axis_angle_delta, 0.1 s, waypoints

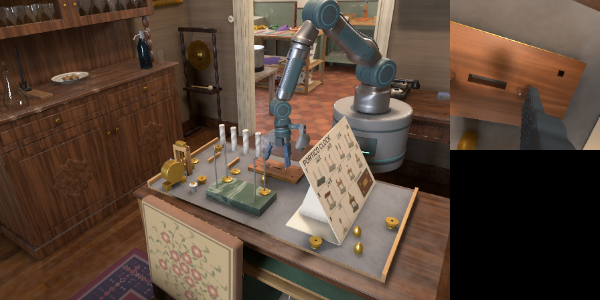R 444 -219 64, 0 14 -99, 1 99 14, 90. Base. Camera 1613 336 796, -71 -54 -45, -57 82 -6

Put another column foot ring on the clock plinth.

position: 0.8 -2.1 3.4; rotation: -0.14 0.42 0.89 10.5
base: 0.0 0.0 0.0
